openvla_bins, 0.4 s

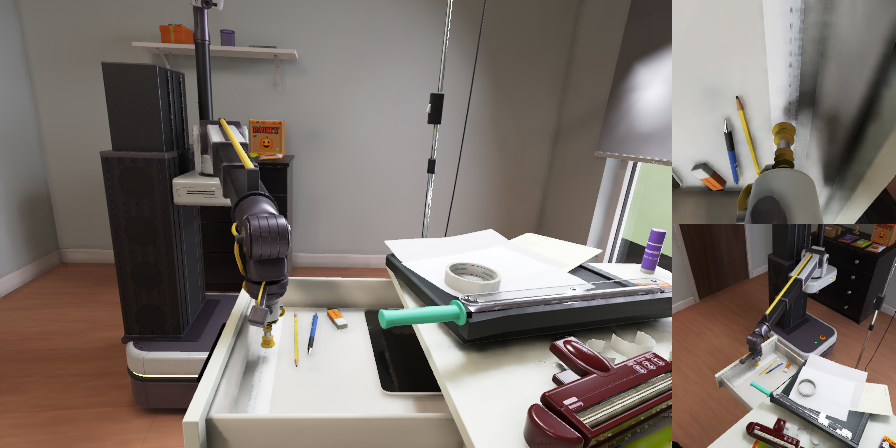R -117 206 633, -4 96 28, -96 5 -29, 0. Camera 401, 4 -96 -27

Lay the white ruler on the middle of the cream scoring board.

128 136 130 128 128 128 0
